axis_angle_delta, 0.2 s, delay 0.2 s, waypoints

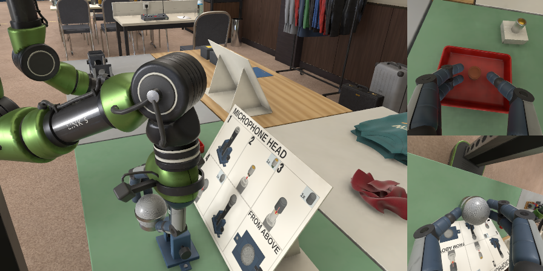R 347 -333 269, -27 47 -84, -40 74 54, 43, tips 0 -32 144, 12 28 146, -12 29 146. L 503 322 36, 64 15 -76, 23 -97 0, 41, tips 0 30 145, 12 -28 146, -12 -28 147. Base. Camera 333 -773 632, 19 86 -46, 98 -21 1

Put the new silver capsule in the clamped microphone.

right position: 0.0 -0.1 0.0; rotation: -0.66 0.04 0.75 0.2; gripper: 2.8; thumb: 0.0 2.8 -0.9; index: 0.0 -2.0 -0.6; middle: 0.0 -2.1 -0.6
left position: -0.2 -0.1 1.5; rotation: -0.37 -0.11 -0.92 0.7; gripper: 4.2; thumb: 0.0 0.0 0.0; index: 0.0 -0.1 0.0; middle: 0.0 0.0 0.0
